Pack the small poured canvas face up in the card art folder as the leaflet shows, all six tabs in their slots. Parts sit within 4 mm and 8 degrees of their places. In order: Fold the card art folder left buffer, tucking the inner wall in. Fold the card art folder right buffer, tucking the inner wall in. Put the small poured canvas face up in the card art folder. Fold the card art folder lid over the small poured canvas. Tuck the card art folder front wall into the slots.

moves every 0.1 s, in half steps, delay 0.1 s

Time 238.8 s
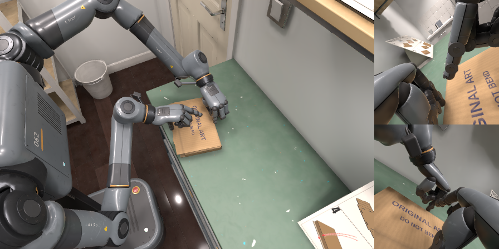C557 R488674368544590504589456508071t518486622i529605624m506543575r487540567e436673280 L516681374516595473451531582000t523456581i524453624m506456575r487460567e431591428

hold
R502504500t499501500
Rt499497499
Rt499495498
Rt499494497
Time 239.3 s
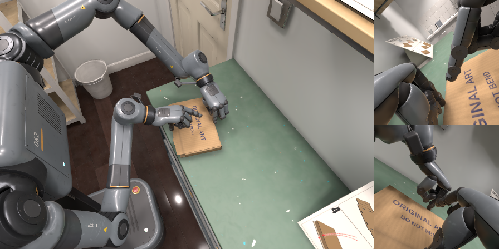C557 R488675368544590504589456508072t517486621i529605624m506543575r487540567e435673280 L516681374516595473451531582000t523457581i523453624m506456575r487460567e431591428

R502506502501500494500 L498512500
R500508502502498486500
R498508502501498482500t499499499 L496514501
R500510502501498482500t500502501 L496516499
R502506502502498487500
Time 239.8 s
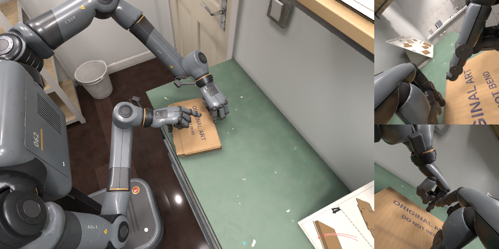C557 R488676368552585505585447508080t516478617i529605624m506543575r487540567e436673278 L516681374516595473451531582000t523457581i523453624m506456575r487460567e430591428

hold
L496516499
Rt501502502 Li500500499
Rt501505502
Rt501503502 L490510502
L487506504
Rt501505503 L484504511
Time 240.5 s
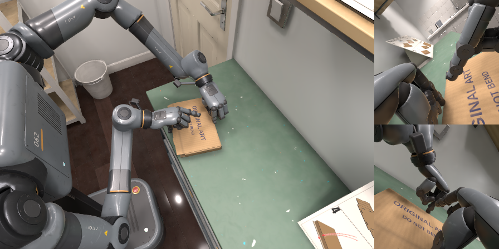C557 R488677368555583506583445509081t515476616i529605624m506543575r487540567e436673277 L515681375516595474451531582000t523456581i524451624m506456575r487460567e430591428

R502502500500500498500 L476502516
L473502519
L473504519i500502499
Rt501506503 L479508518i500501499
L485512517i500501499
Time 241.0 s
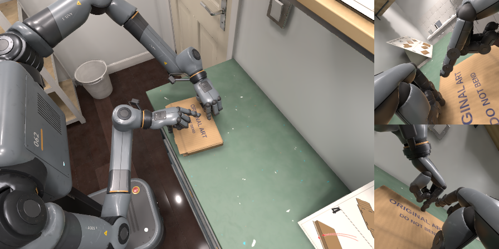C557 R488677368555583506583445509079t516479618i529605624m506543575r487540567e436673276 L510681379516595474451531582000t523456581i524452624m506456575r487460567e426590432

R500500502 L490516512i500501499
R498500500 L493522509
R489498498500502498500
R483494497499506496500 Li500502499
R486484498500508498500t500504502
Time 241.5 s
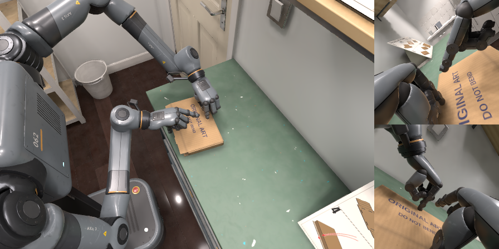C557 R486676367556583505582444508076t516481619i529605624m506543575r487540567e436673276 L509681380517595473452532581000t523456581i524451624m506456575r487460567e424590433

R493476497500508500500t500505503e502500514
R504476499500506500500
R513480504 L497522505
R521490505498502502500
R523500506
